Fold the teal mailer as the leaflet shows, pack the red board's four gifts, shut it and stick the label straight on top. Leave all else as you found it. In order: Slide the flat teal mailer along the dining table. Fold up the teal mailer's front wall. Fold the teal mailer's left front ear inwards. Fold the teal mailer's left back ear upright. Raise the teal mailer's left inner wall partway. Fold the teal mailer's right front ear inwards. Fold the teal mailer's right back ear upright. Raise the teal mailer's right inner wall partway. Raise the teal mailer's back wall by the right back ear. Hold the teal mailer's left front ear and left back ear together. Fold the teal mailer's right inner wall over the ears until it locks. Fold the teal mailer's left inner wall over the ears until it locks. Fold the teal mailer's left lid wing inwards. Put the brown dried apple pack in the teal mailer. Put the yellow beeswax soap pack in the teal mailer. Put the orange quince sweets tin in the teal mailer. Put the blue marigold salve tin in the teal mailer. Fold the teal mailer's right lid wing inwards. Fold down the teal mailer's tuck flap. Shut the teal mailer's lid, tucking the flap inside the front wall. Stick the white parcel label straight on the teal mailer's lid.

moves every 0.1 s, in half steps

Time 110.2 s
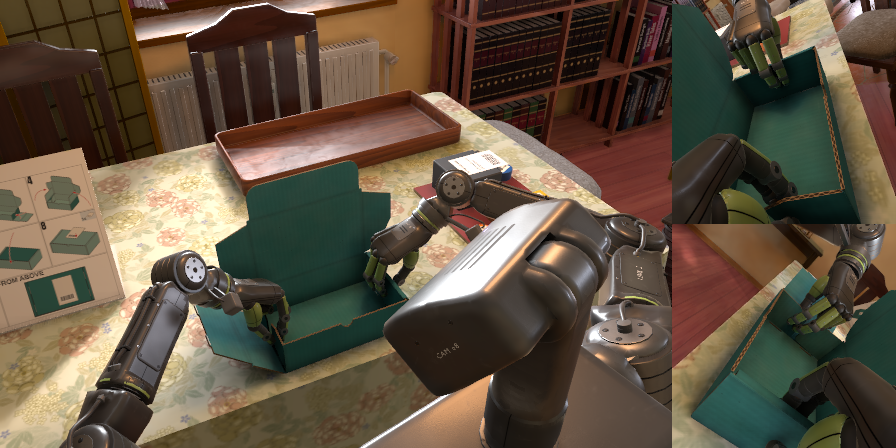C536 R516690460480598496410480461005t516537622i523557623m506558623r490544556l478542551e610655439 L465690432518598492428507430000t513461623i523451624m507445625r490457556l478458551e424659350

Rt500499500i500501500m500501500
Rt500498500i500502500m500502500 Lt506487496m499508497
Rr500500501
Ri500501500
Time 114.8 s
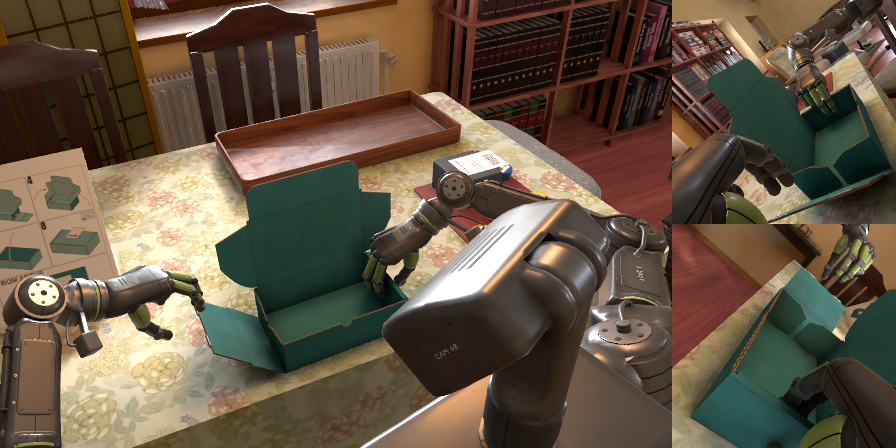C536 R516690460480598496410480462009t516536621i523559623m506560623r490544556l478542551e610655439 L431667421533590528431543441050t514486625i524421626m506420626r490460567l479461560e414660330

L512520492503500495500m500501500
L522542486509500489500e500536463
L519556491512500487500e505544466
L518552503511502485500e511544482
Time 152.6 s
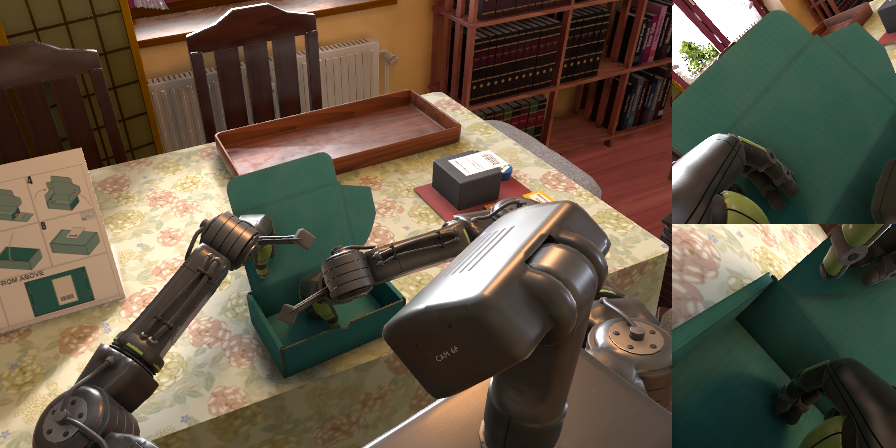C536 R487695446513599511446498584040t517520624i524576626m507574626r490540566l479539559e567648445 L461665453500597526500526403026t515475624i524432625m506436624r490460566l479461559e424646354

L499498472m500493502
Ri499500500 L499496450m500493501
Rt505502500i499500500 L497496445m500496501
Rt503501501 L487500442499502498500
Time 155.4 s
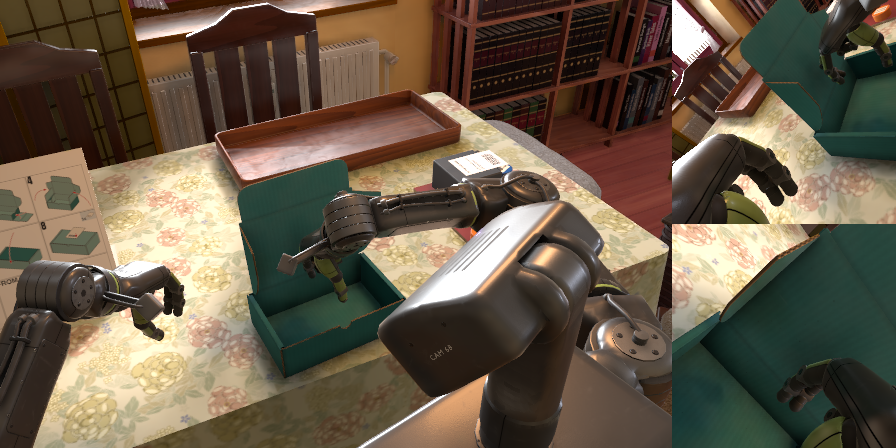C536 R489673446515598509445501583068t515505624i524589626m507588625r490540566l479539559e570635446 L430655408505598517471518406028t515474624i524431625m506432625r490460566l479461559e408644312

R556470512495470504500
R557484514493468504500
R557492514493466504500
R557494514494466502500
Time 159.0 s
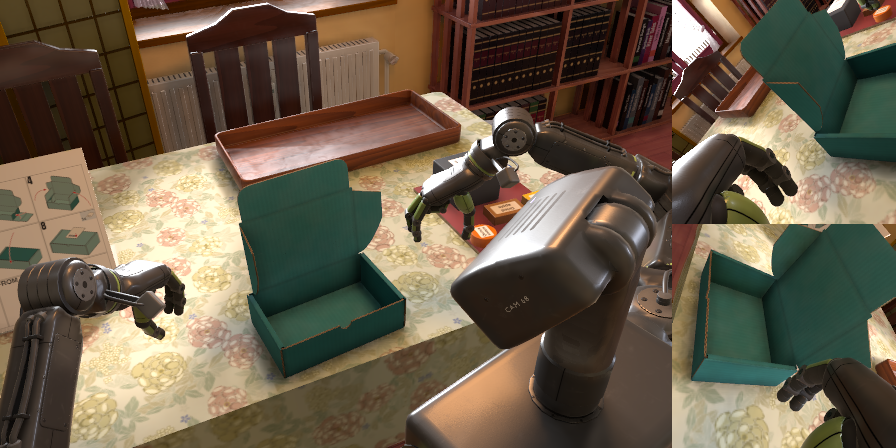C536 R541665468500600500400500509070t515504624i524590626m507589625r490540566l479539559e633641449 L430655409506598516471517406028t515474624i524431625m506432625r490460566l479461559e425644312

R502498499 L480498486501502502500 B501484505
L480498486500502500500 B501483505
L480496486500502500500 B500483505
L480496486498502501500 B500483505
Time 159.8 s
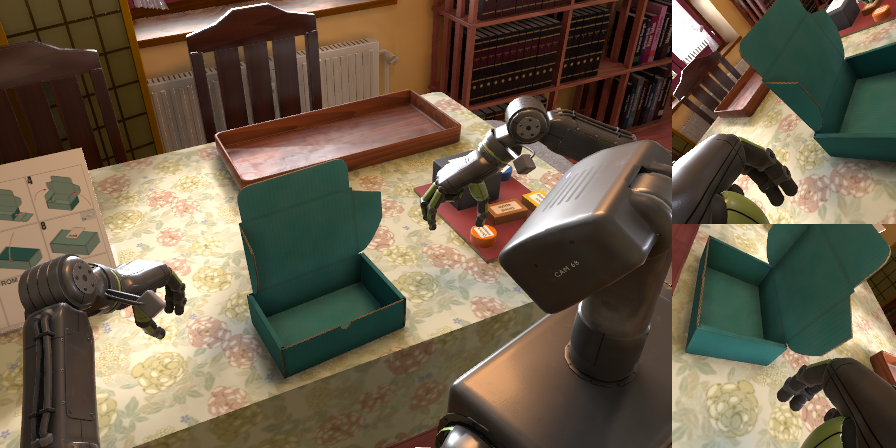C536 R549665476500600500400500506070t515504624i524590626m507589625r490540566l479539559e642640461 L430655409505599516471517406028t515474624i524431625m506432625r490460566l479461559e437644315

L482496486 B501484504
L481498487500502500500 B501485504
L481498487 B501485504
L482498489501502502500 B501486504
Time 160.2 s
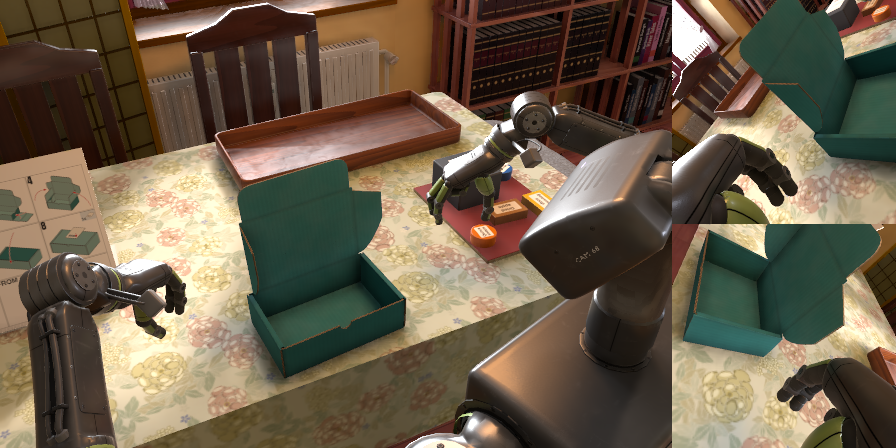C536 R552665481500600500400500505070t515504624i524590626m507589625r490540566l479539559e645640466 L430655409505599516471517406028t515474624i524431625m506432625r490460566l479461559e443644318

L485498489 B501487504
L485498489500502500500 B501488504
L485498489 B500488503
L488498492 B500489503
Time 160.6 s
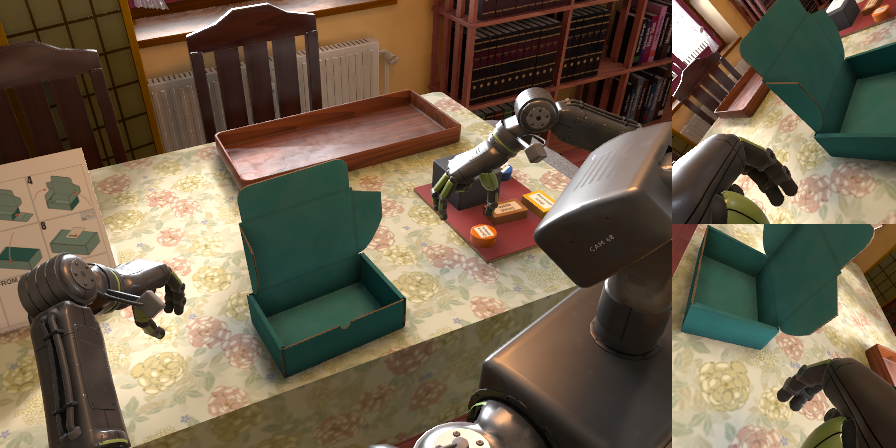C536 R555665485500600500400500504070t515504624i524590626m507589625r490540566l479539559e648640470 L430656409505599516471517406028t515474624i524431625m506432625r490460566l479461559e447644320

L489496491500502500500 B500490503
L489496491 B501491503
L491498492 B501492502
L492498494 B500493502
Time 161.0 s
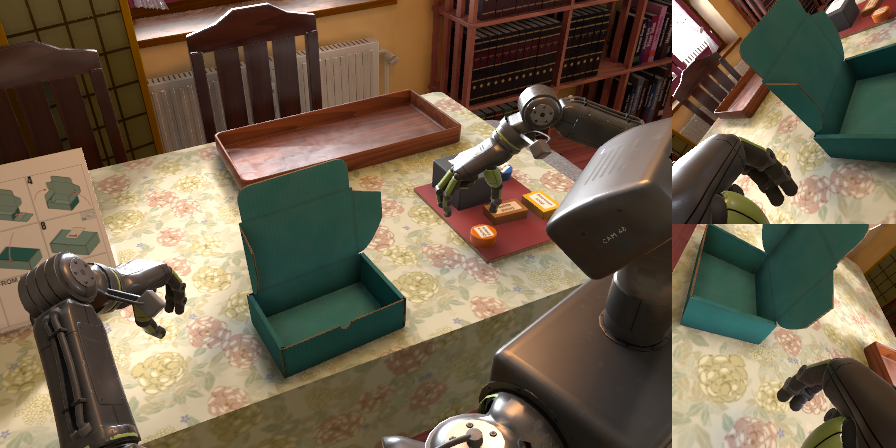C536 R557664487500600500400500503070t515504624i524590626m507589625r490540566l479539559e650640474 L430655409505599516471517406028t515474624i524431625m506432625r490460566l479461559e451644322

L493498495 B500494501
L496498495 B500495501
L497498497 B500497501
L499498496 B500498501
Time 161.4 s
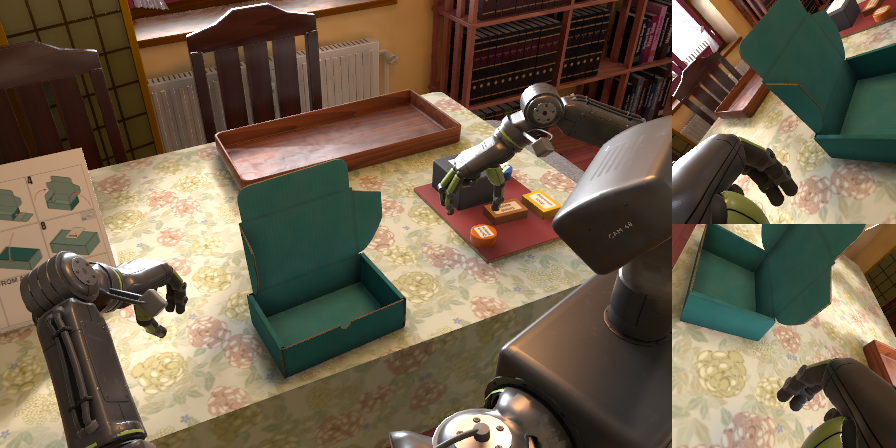C536 R559665488500600500400500502070t515504624i524590626m507589625r490540566l479539559e652640475 L430655409505599516471517406028t515474624i524431625m506432625r490460566l479461559e453644323

L499498496
hold
hold
R504498502500502500500
R517500517501516502500
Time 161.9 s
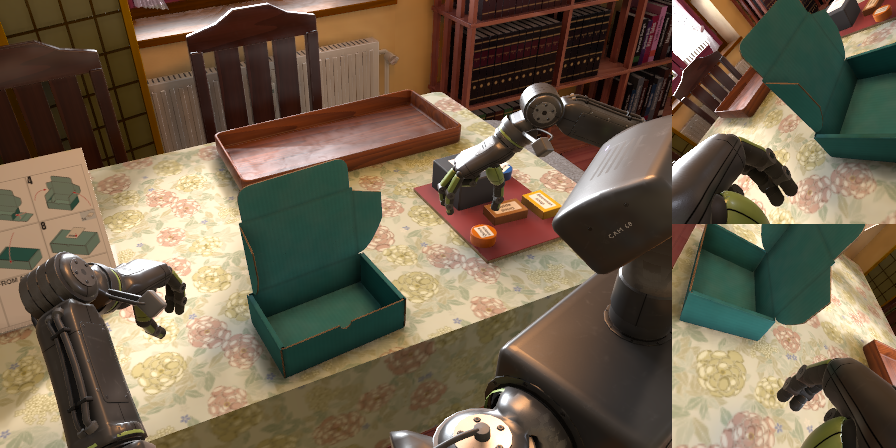C536 R559665488500600500400500502070t515504624i524590626m507589625r490540566l479539559e652640475 L430655409505599516471517406028t515474624i524431625m506432625r490460566l479461559e453644323

R532502533504530505500
R537502539502536506500
R538500541502536506500
R537500542504536505500
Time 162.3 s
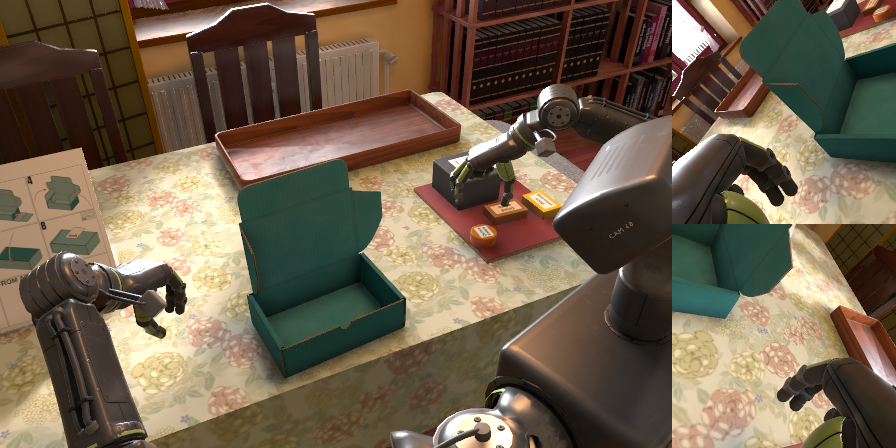C536 R566665497497600502404497527070t515504624i524590626m507589625r490540566l479539559e659640471 L430655409505599516471517406028t515474624i524431625m506432625r490460566l479461559e453644323

R537502542504538505500
R536504541504538505500
R537502539504536505500
R536502541504536505500
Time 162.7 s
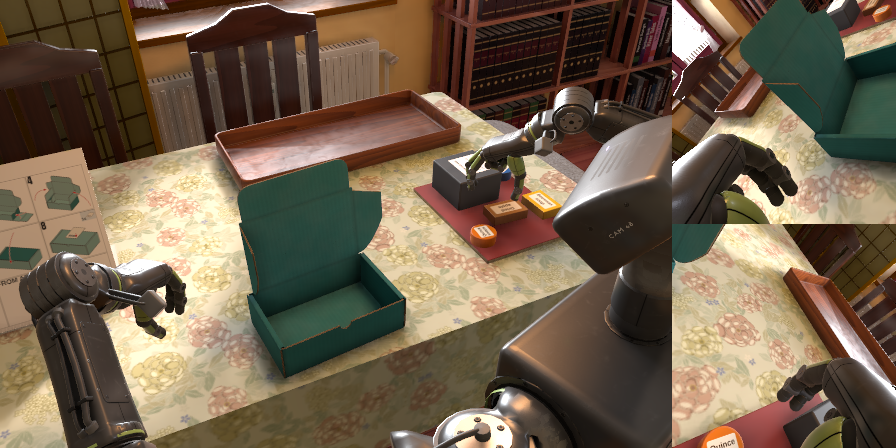C536 R573666505495600505414493550070t515504624i524590626m507589625r490540566l479539559e665640467 L430655409505599516471517406028t515474624i524431625m506432625r490460566l479461559e453644323

R536502541504536505500
R538502541504536505500
R537502542504536505500
R536502541504538505500
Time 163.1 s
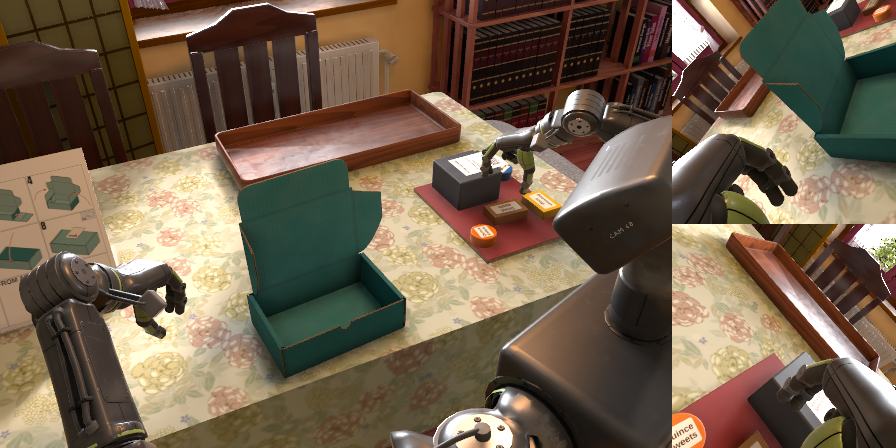C536 R582667516494599510433488574070t515504624i524590626m507589625r490540566l479539559e669640464 L430655409505599516471517406028t515474624i524431625m506432625r490460566l479461559e453644323

R536502541504538505500
R536502541504536505500
R533502538503534503500
R523500523501522502500
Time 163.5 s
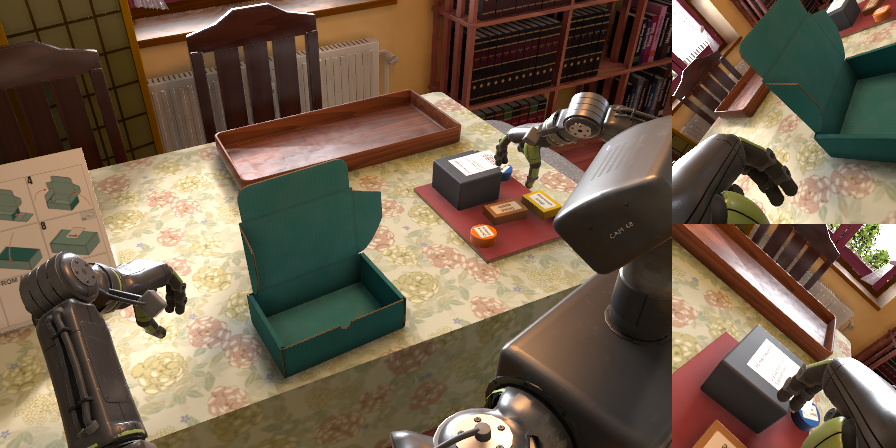C536 R589668525494599514456485589070t515504624i524590626m507589625r490540566l479539559e670640463 L430655409505599516471517406028t515474624i524431625m506432625r490460566l479461559e453644323

hold
hold
R499498498
R497506497500500500500
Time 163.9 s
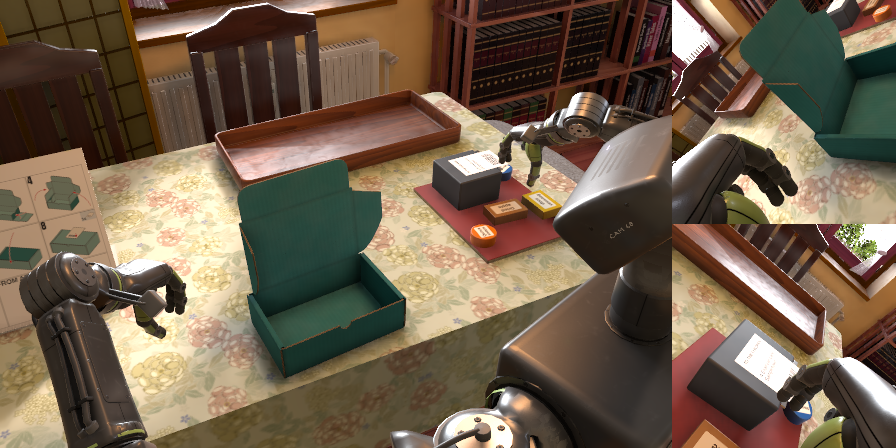C536 R590668526494599514459485590070t515504624i524590626m507589625r490540566l479539559e670640463 L430655409505599516471517406028t515474624i524431625m506432625r490460566l479461559e453644323

R492540494500508500500
R486574491501516502500
R485590492501514502500
R489588494500510500500
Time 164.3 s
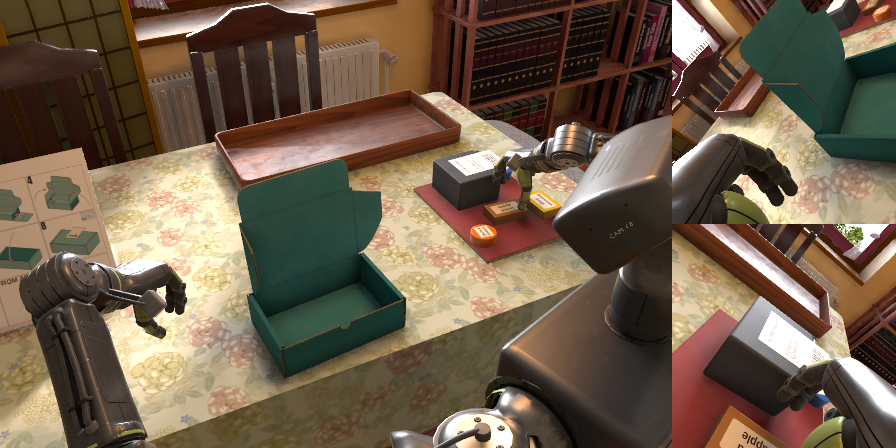C536 R587684524495599515468484593070t515504624i524590626m507589625r490540566l479539559e669642464 L430655409505599516471517406028t515474624i524431625m506432625r490460566l479461559e453644323

R493570495
R497548497
R502524499
hold
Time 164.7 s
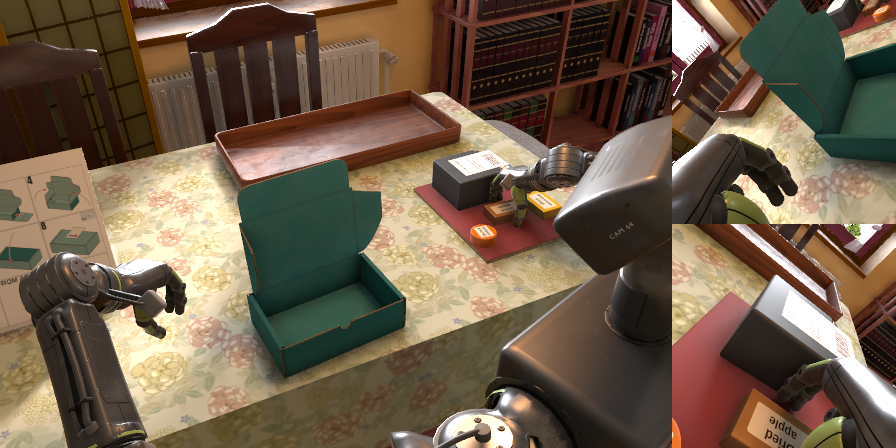C536 R587692524495599515469484594071t515504624i524590626m507589625r490540566l479539559e668644465 L430655409505599516471517406028t515474624i524431625m506432625r490460566l479461559e453644323

R502508499t500506500i500496500m500495500
Rt500506500
Rt500506500m500495500
Rt501506500i500496500m500495500
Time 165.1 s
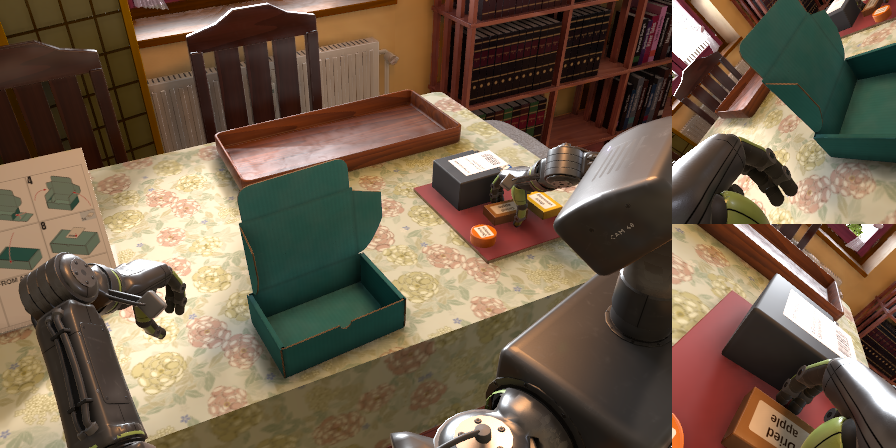C536 R587692524495599514469485594064t514506624i524586626m507584625r490540566l479539559e668644465 L430655409505599516471517406028t515474624i524431625m506432625r490460566l479461559e453644323

Ri500496500m500495500
Rt501502501m500495500
Ri500496500m500495500
Ri500496500m500495500
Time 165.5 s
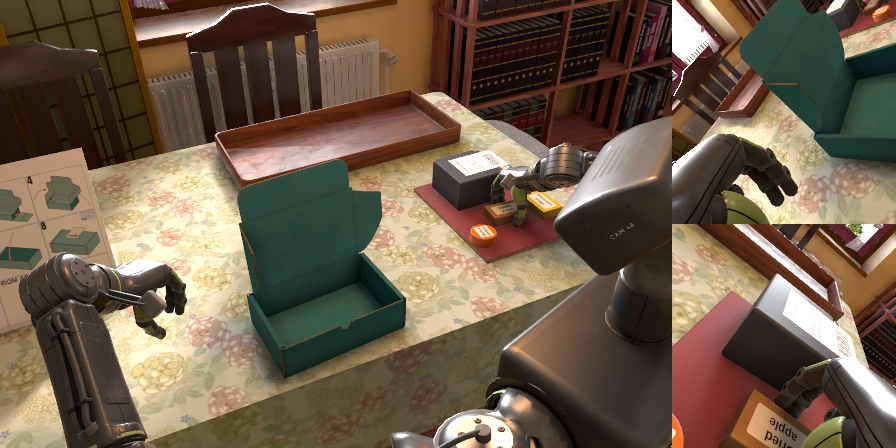C536 R587692524495599514469485594059t514506624i524581626m507578625r490540566l479539559e668644465 L430655409505599516471517406028t515474624i524431625m506432625r490460566l479461559e453644323

Rt501501500i500495500m500495500
Rt501500500i500495500m500495500
Ri500495500m500495500
Ri500494500m500495500
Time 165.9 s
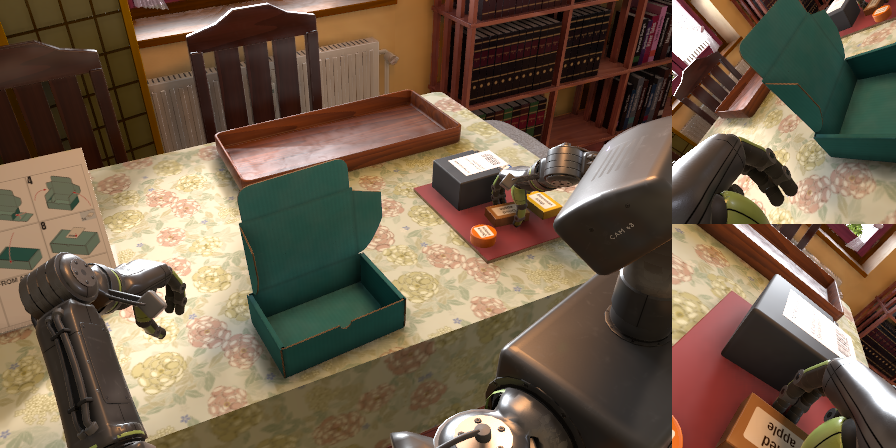C536 R587692524495599514469485594054t514505624i524575626m507572625r490540566l479539559e668644465 L430655409505599516471517406028t515474624i524431625m506432625r490460566l479461559e453644323

Ri500494500m500495500
Ri500494500m500495500
Ri500494500m500495500
Ri500494500m500499500
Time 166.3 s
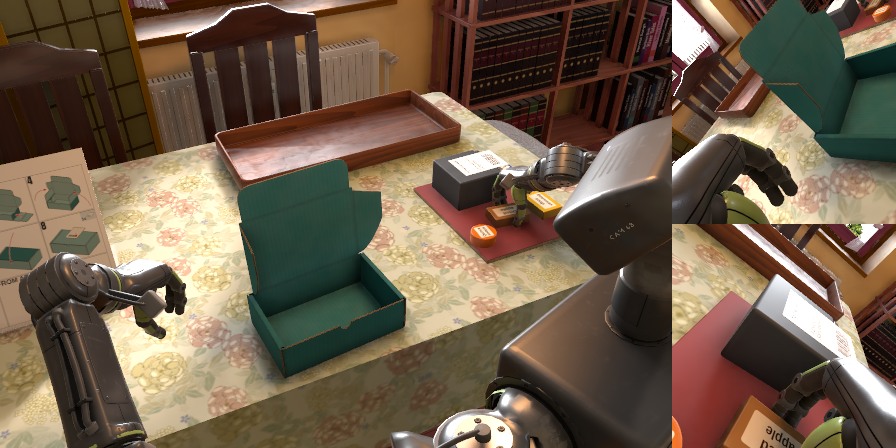C536 R587692524495599514469485594049t514505624i524569626m507568626r490540566l479539559e668644465 L430655409505599516471517406028t515474624i524431625m506432625r490460566l479461559e453644323

Rt501505500i500498499m500499499
Rt501509500i500497499m500497499r500500498l500500499
Rt501514500i499496498m499495498r500500497l501500497
Rt501515500i499495499
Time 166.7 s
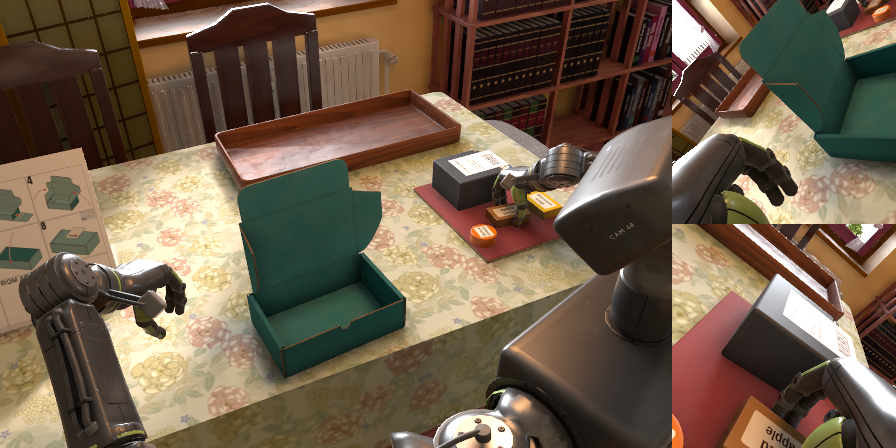C536 R587692524495599514469485594047t514506624i524568625m506567625r490540564l479539558e668644465 L430655409505599516471517406028t515474624i524431625m506432625r490460566l479461559e453644323

Rt501515500i499493499m500494498r500500497l501501497
Rr500500497l501501497
hold
Rr500500497l500500498
hold
Rr500501497l500500498
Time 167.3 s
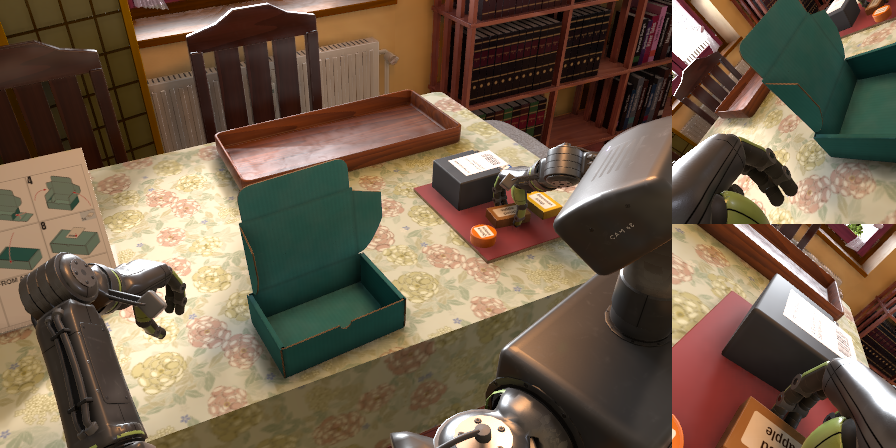C536 R587692524495599514469485594046t514506624i524567626m507566625r490540559l479540553e668644465 L430655409505599516471517406028t515474624i524431625m506432625r490460566l479461559e453644323

hold
hold
Rt502515500m499495499r500501498l500501499
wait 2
R501458502r499501499l500501499
R501412502
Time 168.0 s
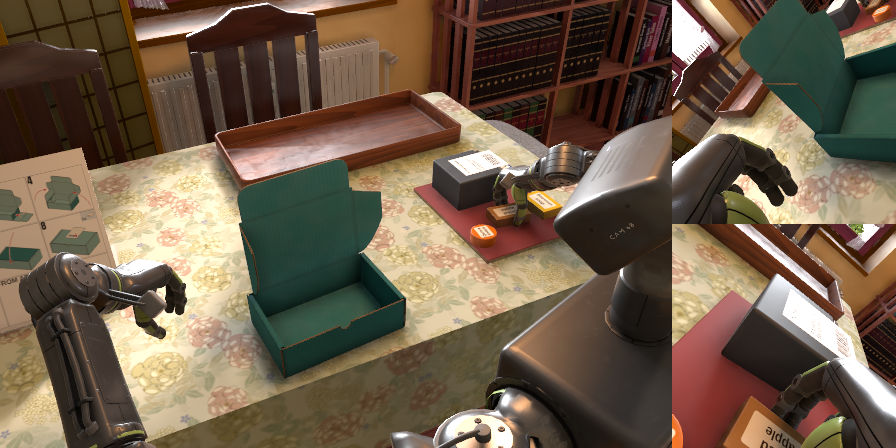C536 R587692524496599514469486594046t514506624i524567626m506566625r490542557l478541551e668643465 L430655409505599516471517406028t515474624i524431625m506432625r490460566l479461559e453644323

R493390492
R482398479501494502500e489484512
R469430468500480500500
R460462461500468500500
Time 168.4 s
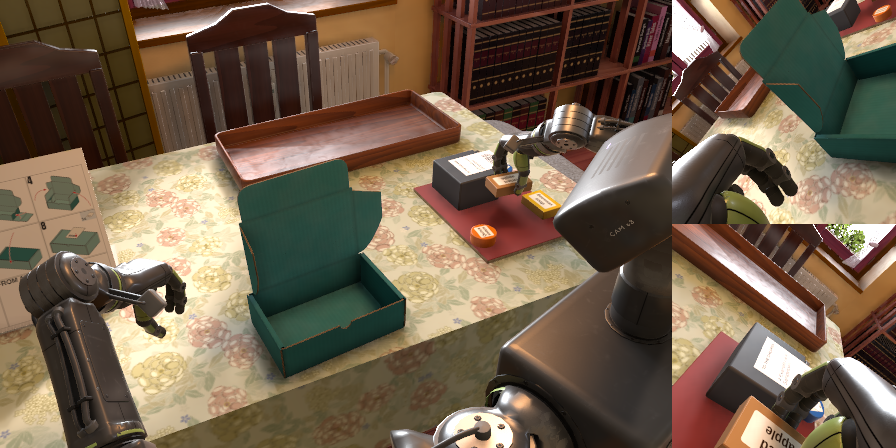C536 R583669520494599515463484592045t515507625i524567626m506567626r490542556l478542551e666640466 L430655409505599516471517406028t515474624i524431625m506432625r490460566l479461559e453643322

R456486456500462500500
R453494453500460500500
R453498453500460500500
R451496453500460500500
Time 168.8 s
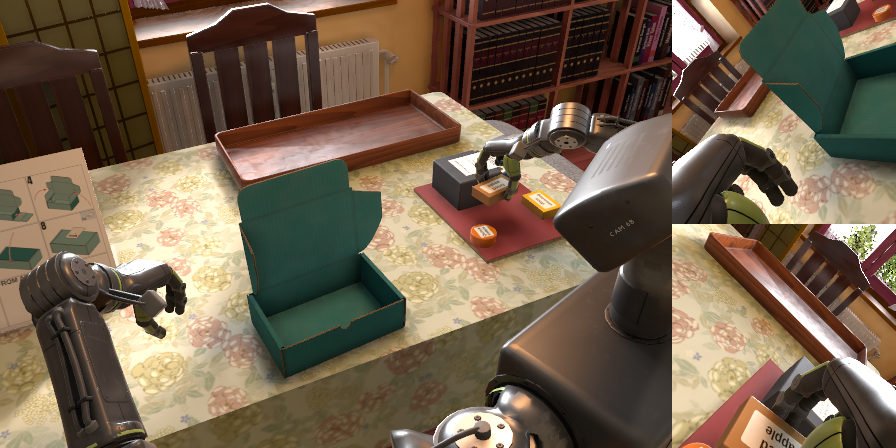C536 R572668511491599512438484577045t515507625i524567626m506567626r490542556l478542551e665641467 L430655409505599516471517406028t515474624i524431625m506432625r490460566l479461559e453643322

R452496454500460500500
R453496453498462501500
R453498453498462501500t500514499r500501500e482498513 Le499500498
R453496456501462502500
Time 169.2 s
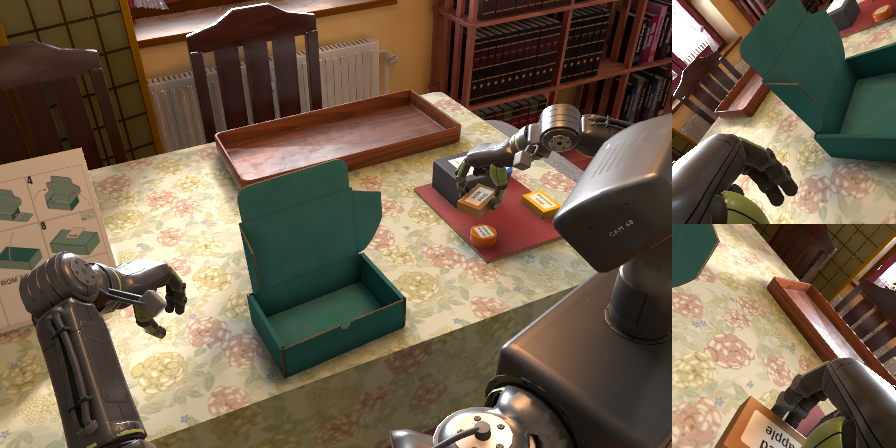C536 R563667502488599509420485559045t515507625i524567626m506567626r490542556l478542551e661641470 L430655409505599516471517406028t515474624i524431625m506432625r490460566l479461559e453643322

R453494456501460502500
R455496455500460500500
R453498453500462500500
R453498453500462500500
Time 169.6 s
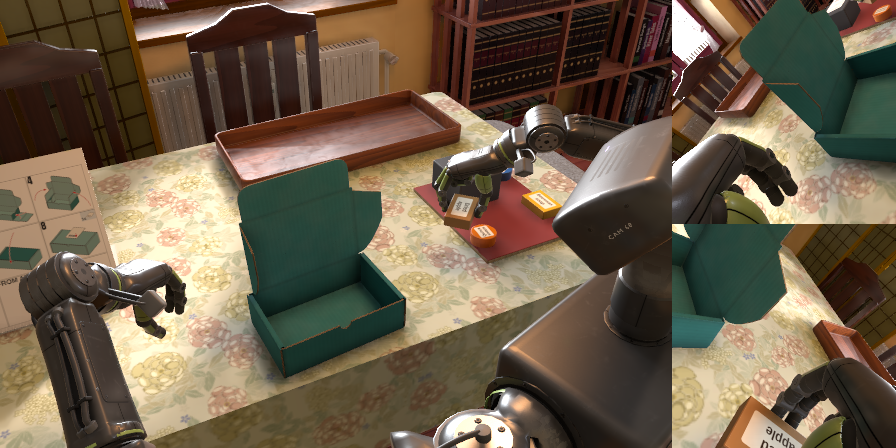C536 R551667491485599505406484529045t514507624i524567626m506567626r490543556l478542551e654642474 L430655409505599516471517406028t515474624i524431625m506432625r490460566l479461559e453643322

R455498452498460501500
R458498449498460501500
R459500448500462500500
R462500448500462500500
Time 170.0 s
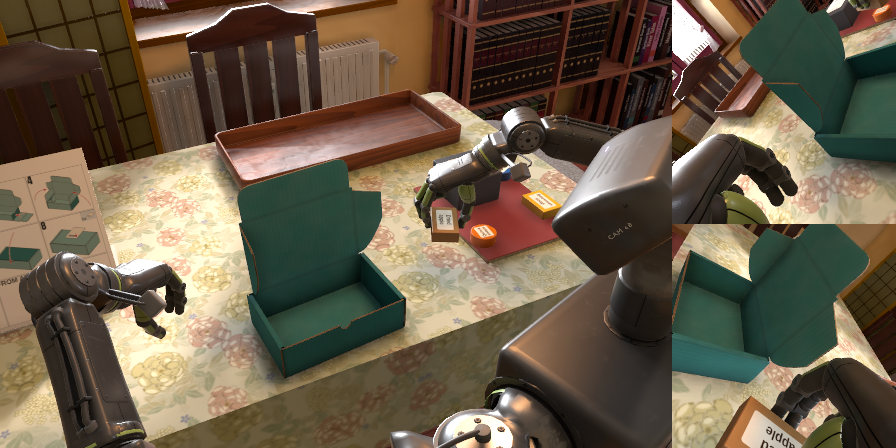C536 R541667480484599500401484500045t514507624i524567626m506567626r490543556l478542551e644644479 L430655409505599516471517406028t515474624i524431625m506432625r490460566l479461559e453643322

R465500445500462500500
R464502444500462500500e449502515
R461502446500462500500
R454500450500464500500
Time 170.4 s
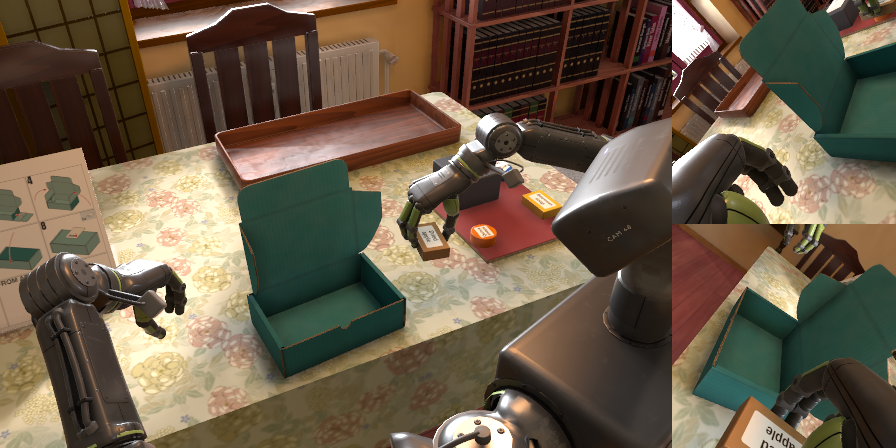C536 R532668468485599496405485472045t514507624i524567626m506567626r490543556l478542551e633645482 L430656409505599516471517406028t515474624i524431625m506432625r490460566l479461559e453644322

R435500448498476501500
R416502446498488501500
R404500448
R401498451e398490496
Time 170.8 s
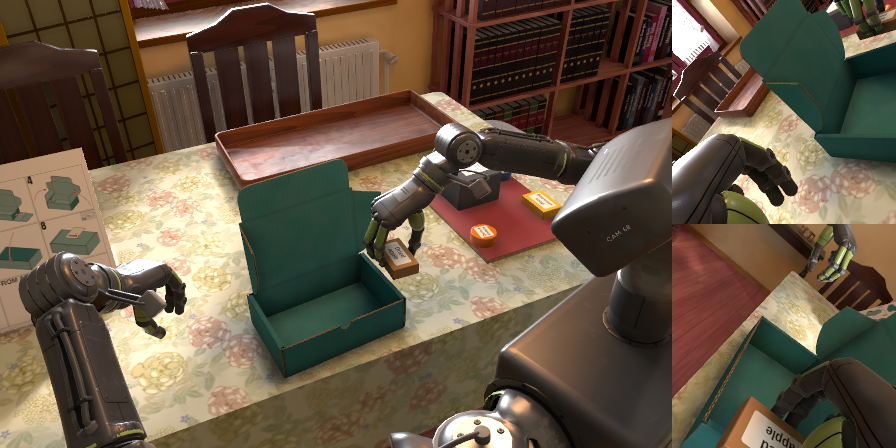C536 R515669457486599493410484460045t514507624i524567626m506567626r490543556l478542551e613646484 L430655409505599516471517406028t515474624i524431625m506432625r490460566l479461559e453643322

R401500454501498502500e393486487
R401498457
R401500457
R404506457500500500500
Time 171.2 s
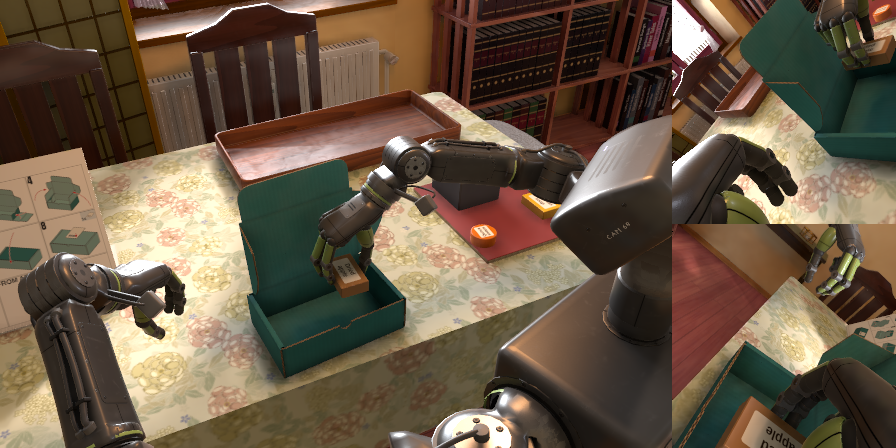C536 R492669447486599493410485459045t514507624i524567626m506567626r490543556l478542551e590644480 L430656409505599516471517406028t515474624i524431625m506432625r490460566l479461559e453643322

R416530462
R432558472500500503500
R464584486e470540481
R490596498e499546493
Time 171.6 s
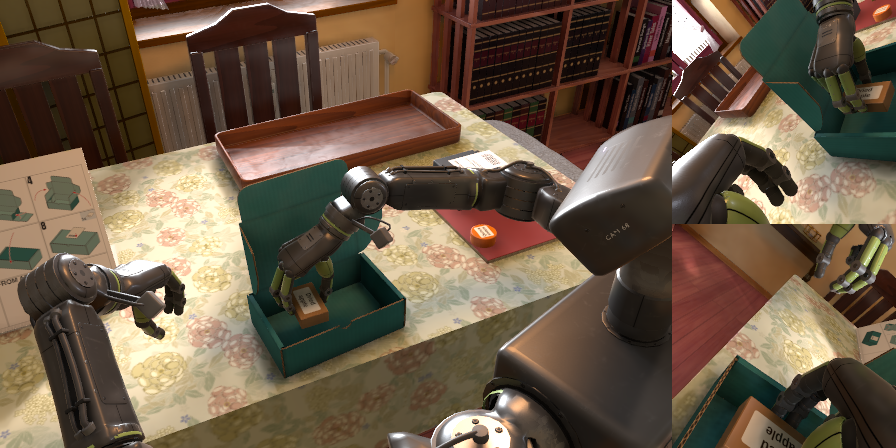C536 R478678440486599493410485458045t514507624i524567626m506567626r490543556l478542551e577649473 L430656409505599516471517406028t515474624i524431625m506432625r490460566l479461559e453643322

R503582503
R504558502
R503528500
hold
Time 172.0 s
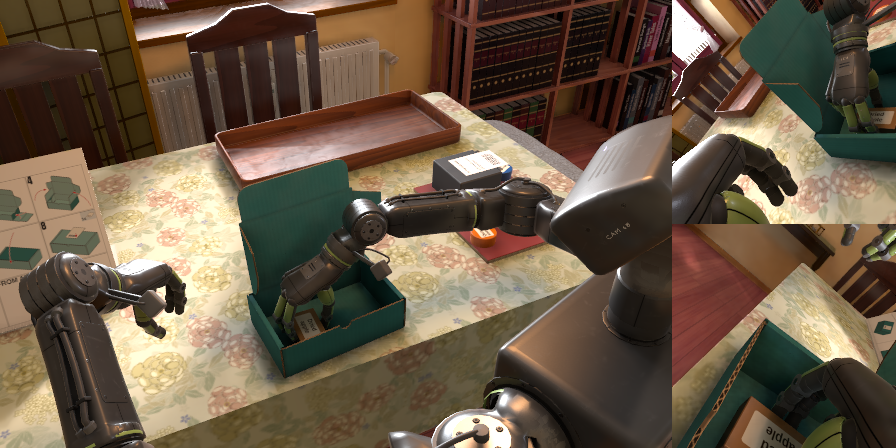C536 R477694440486599493410484459045t514506624i524567626m506567626r490543556l478542551e578656473 L430655409505599516471517406028t515474624i524431625m506432625r490460566l479461559e453643322

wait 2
Rt501510500i499495499m500496499
Rt500503500i500498499m500499499
Rt500499500i500501500m500501500
Rt500497500i500503500m500503500
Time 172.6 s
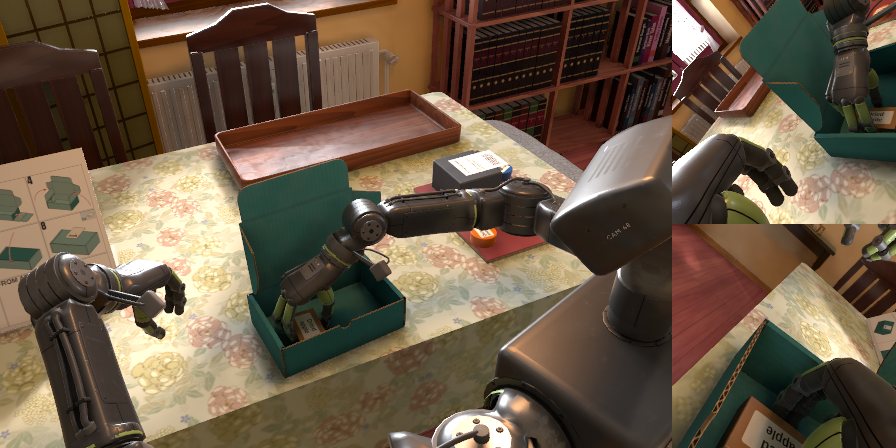C536 R477694440486599493410484459048t514505624i524569626m506568626r490543556l478542551e578656473 L430655409505599516471517406028t515474624i524431625m506432625r490460566l479461559e453643322

Rt500495500i500505500m500505500
Rt501495500i500515499m500516499r500498503l500499504
R504504502t501496500i500512499m500513499r500497504l500499503
Rt501498500i500508500m500508500r500499505l501498506
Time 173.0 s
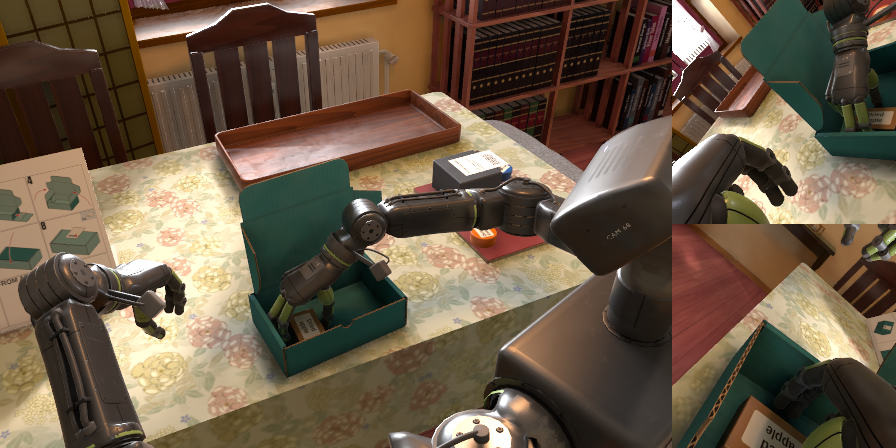C536 R477694440486599493410484459063t514503624i524582625m506581625r490541559l478541554e578656473 L430655409505599516471517406028t515474624i524431625m506432625r490460566l479461559e453643322

Rt501506500i500501500r500499507l501498506
Rt501507500r500500506
hold
Rt500503500m500499500
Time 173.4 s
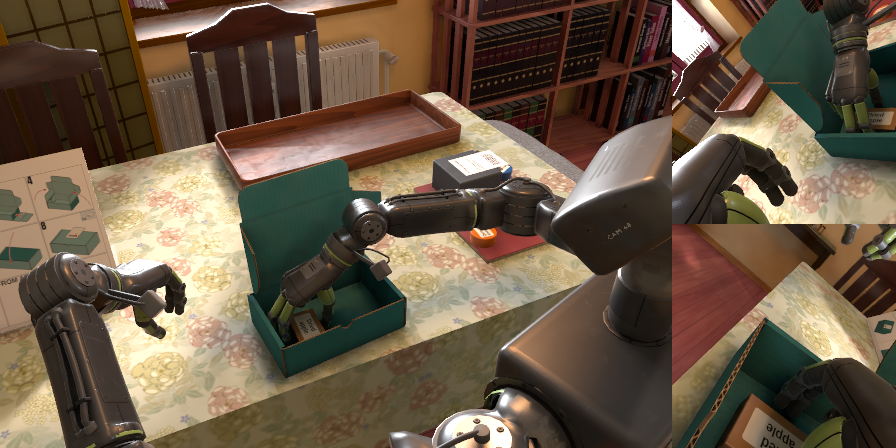C536 R477694440486599493410485459061t515506624i524582625m506582626r490540566l479539559e578656473 L430655409505599516471517406028t515474624i524431625m506432625r490460566l479461559e453643322

R502498499t501507500i500497500m500497499
R502474499t501511500i500495500m500495499r500500497l501501498
R503442500t501513500i500494500m500495499r500500498l501500498
R506412500t500505500i500499500m500501500
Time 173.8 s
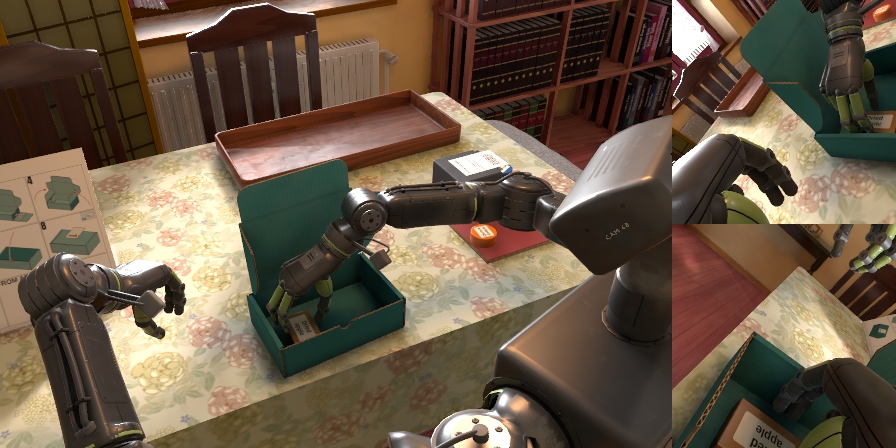C536 R477689440486599493410484459047t516516624i524577625m506577625r490540564l479539558e578653473 L430656409505599516471517406028t515474624i524431625m506432625r490460566l479461559e453643322

R510398502t499494500i500508500m500508500r500500501l500500501
R532406512502500499500t499486500i500513500m500512501r500500502e515448514
R558428524502500496500m500510500e540454524
R580458534503500495500m500506500l500500501
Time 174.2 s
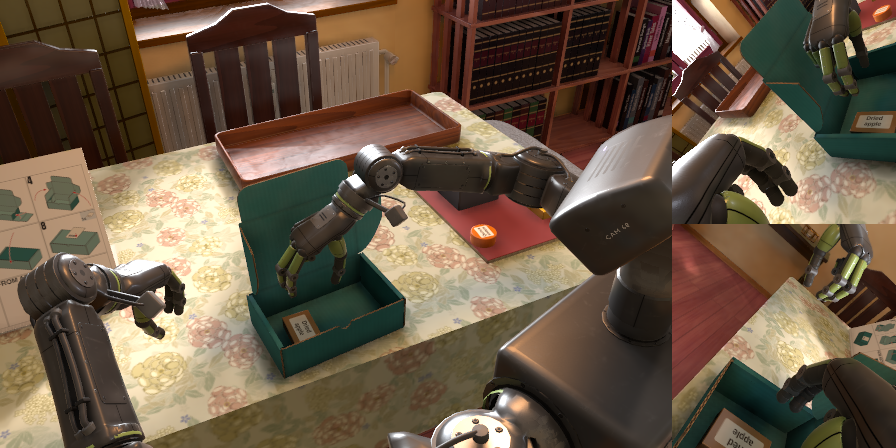C536 R486669444487599495410486459068t515506624i524589625m506589625r490540565l479539559e582643476 L430655409505599516471517406028t515474624i524431625m506432625r490460566l479461559e453643322

R594484540503502492500m500502500
R599498543502502490500
R598500542503502492500
R598500542503502492500
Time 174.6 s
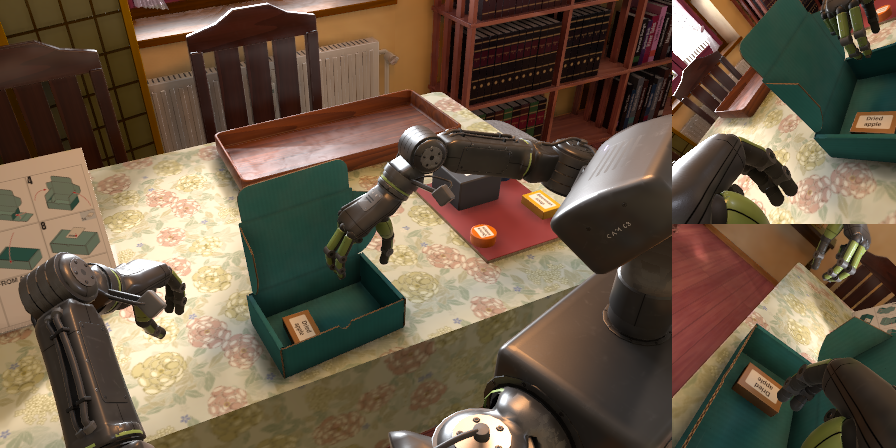C536 R507668453493600497409492460070t515504624i524589625m506590625r490540566l479539559e599642482 L430655409505599516471517406028t515474624i524431625m506432625r490460566l479461559e453643322

R598498542502502490500e586494513
R598498545502500490500e580492507
R595498550503500492500e582494502
R585498561503500495500
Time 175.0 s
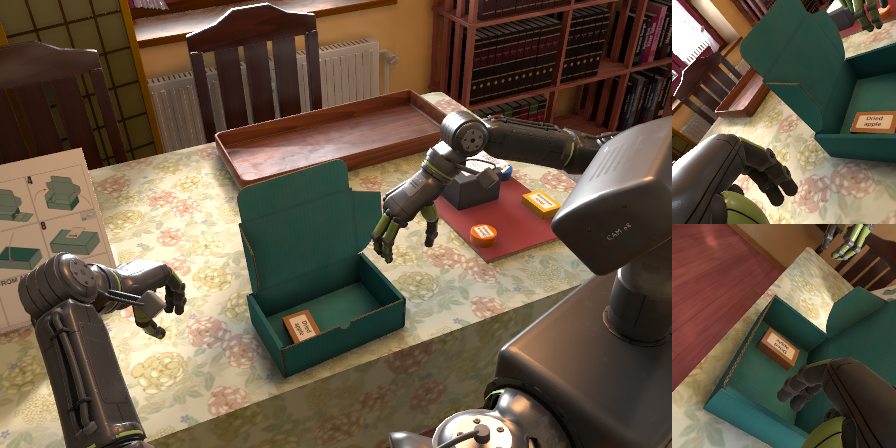C536 R528668464499600500408499461070t515504624i524589625m506590625r490540566l479539559e618641484 L430656409505599516471517406028t515474624i524431625m506432625r490460566l479461559e453643322

R577496573502500496500
R570494582
R565494584
R570496580
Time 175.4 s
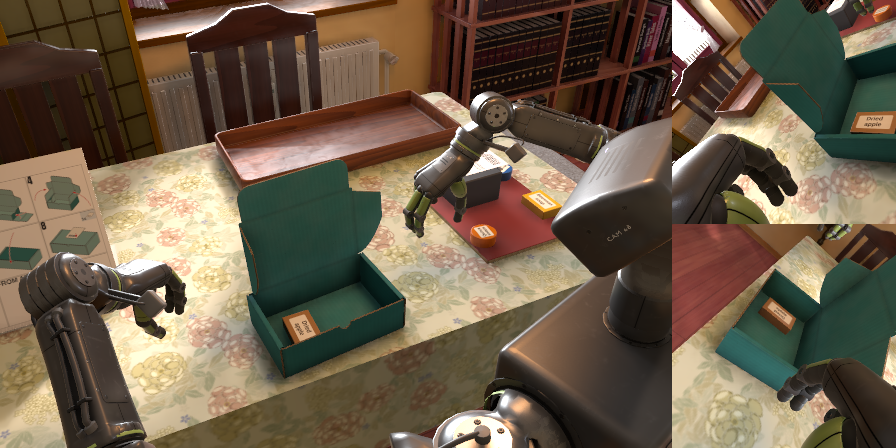C536 R543667481499600500408499461070t515504624i524589625m506590625r490540566l479539559e632642482 L430655409505599516471517406028t515474624i524431625m506432625r490460566l479461559e453643322

R576496574e550494488
R582498569
R585500564
R587502562
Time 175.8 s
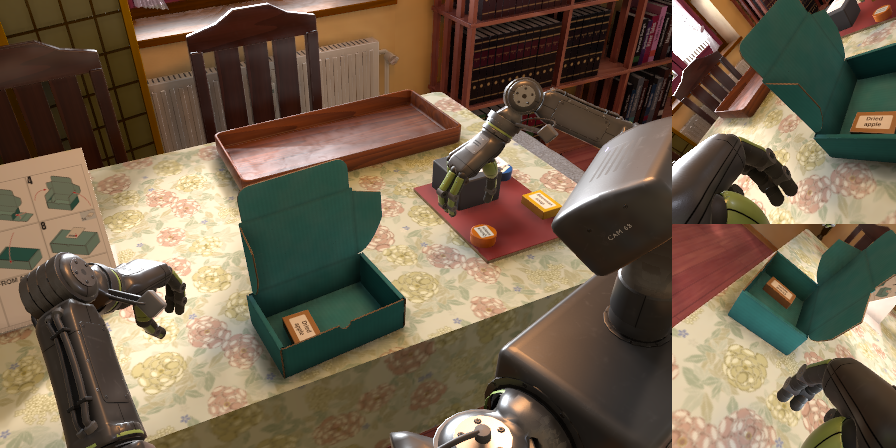C536 R561667496499600500408499461070t515504624i524589625m506590625r490540566l479539559e644642479 L430655409505599516471517406028t515474624i524431625m506432625r490460566l479461559e453643322

R587500562
R587500562
R587500559499498498500
R588500561e522492489
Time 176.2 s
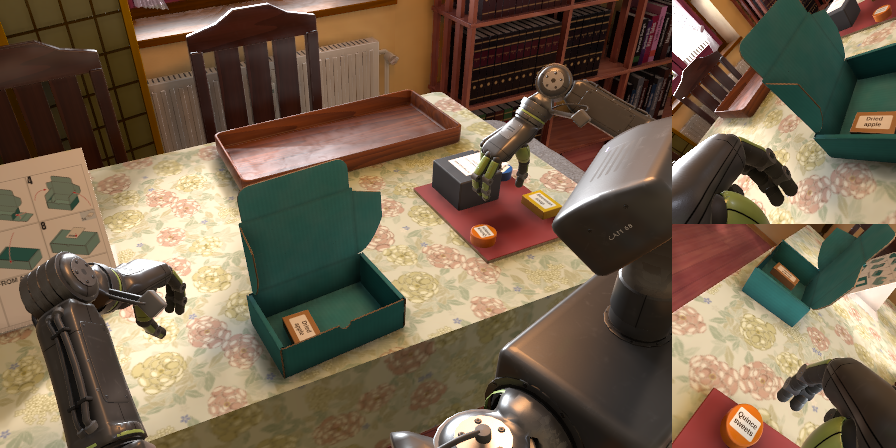C536 R577668508500600499408499460070t515504624i524589625m506590625r490540566l479539559e651642476 L430655409505599516471517406028t515474624i524431625m506432625r490460566l479461559e453643322

R587500562e515488492
R585498561
R585500561502500499500
R587498562
